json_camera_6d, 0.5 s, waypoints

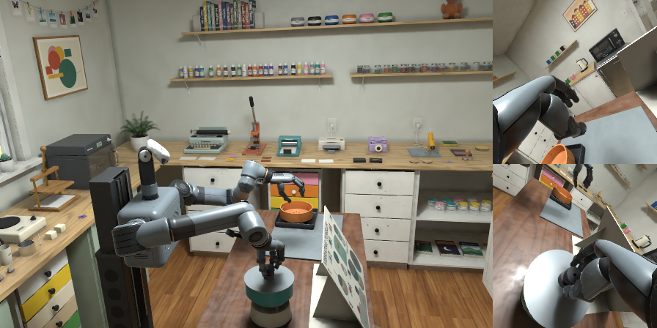R 75 339 1377, 5 95 31, 59 -28 76, 40, tips 17 19 124, 26 75 125, 6 75 125, -13 41 66. L 207 138 1796, 49 82 30, -87 49 9, 44, tips 16 -17 123, 26 -77 125, 6 -77 125, -15 -77 121. Base. Camera 943, -5 -95 -31
{"right": {"position": [0.075, 0.339, 1.377], "rotation": [-0.804, -0.149, 0.576, 0.593, -0.281, 0.755], "gripper": 0.040, "thumb": [0.017, 0.019, 0.124], "index": [0.026, 0.075, 0.125], "middle": [0.006, 0.075, 0.125], "ring": [-0.013, 0.041, 0.066]}, "left": {"position": [0.207, 0.138, 1.796], "rotation": [0.077, 0.303, -0.950, -0.868, 0.488, 0.086], "gripper": 0.044, "thumb": [0.016, -0.017, 0.123], "index": [0.026, -0.077, 0.125], "middle": [0.006, -0.077, 0.125], "ring": [-0.015, -0.077, 0.121]}, "base": [0.000, 0.000, 0.000]}

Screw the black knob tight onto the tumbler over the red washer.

{"right": {"position": [0.075, 0.338, 1.378], "rotation": [-0.848, -0.132, 0.513, 0.527, -0.298, 0.796], "gripper": 0.036, "thumb": [0.017, 0.022, 0.124], "index": [0.026, 0.073, 0.125], "middle": [0.006, 0.073, 0.125], "ring": [-0.013, 0.041, 0.067]}, "left": {"position": [0.207, 0.138, 1.796], "rotation": [0.077, 0.303, -0.950, -0.869, 0.488, 0.086], "gripper": 0.044, "thumb": [0.016, -0.017, 0.123], "index": [0.027, -0.077, 0.125], "middle": [0.006, -0.077, 0.125], "ring": [-0.015, -0.077, 0.121]}, "base": [0.000, 0.000, 0.000]}
